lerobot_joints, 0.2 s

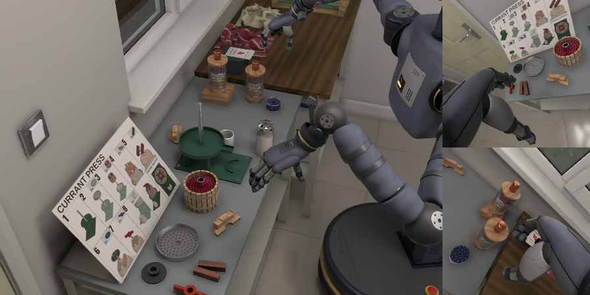R joints 83 99 -77 128 65 -70 53, 421 -441 222, 0 0 -100, 94 -34 0, 61, tips 15 9 124, 24 85 126, 7 85 125, -10 40 66, -21 39 59. L joints 58 53 -33 112 55 -97 37, 550 292 269, 0 0 -100, -100 0 0, 96, tips 15 12 123, 21 -106 124, 4 -106 125, -13 -107 122, -28 -104 102. Torso joints 609. Camera 747 1150 1129, -5 -75 -65, -100 8 -2
{"right_j1.pos": 82.6, "right_j2.pos": 99.1, "right_j3.pos": -76.8, "right_j4.pos": 128.3, "right_j5.pos": 65.5, "right_j6.pos": -70.4, "right_j7.pos": 53.5, "right_grip.pos": 64, "right_thumb_x.pos": 14.6, "right_thumb_y.pos": 8.7, "right_thumb_z.pos": 124.3, "right_index_x.pos": 24.0, "right_index_y.pos": 85.2, "right_index_z.pos": 125.5, "right_middle_x.pos": 6.5, "right_middle_y.pos": 85.1, "right_middle_z.pos": 125.2, "right_ring_x.pos": -9.9, "right_ring_y.pos": 40.3, "right_ring_z.pos": 65.9, "right_little_x.pos": -21.3, "right_little_y.pos": 39.3, "right_little_z.pos": 59.5, "left_j1.pos": 57.9, "left_j2.pos": 52.6, "left_j3.pos": -32.5, "left_j4.pos": 111.9, "left_j5.pos": 55.5, "left_j6.pos": -97.0, "left_j7.pos": 37.2, "left_grip.pos": 100, "left_thumb_x.pos": 15.1, "left_thumb_y.pos": 12.0, "left_thumb_z.pos": 123.1, "left_index_x.pos": 21.1, "left_index_y.pos": -105.7, "left_index_z.pos": 124.2, "left_middle_x.pos": 4.0, "left_middle_y.pos": -106.2, "left_middle_z.pos": 125.3, "left_ring_x.pos": -12.5, "left_ring_y.pos": -106.9, "left_ring_z.pos": 121.5, "left_little_x.pos": -28.1, "left_little_y.pos": -104.4, "left_little_z.pos": 102.2, "t1.pos": 609.1}

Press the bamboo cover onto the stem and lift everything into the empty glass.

{"done": true}
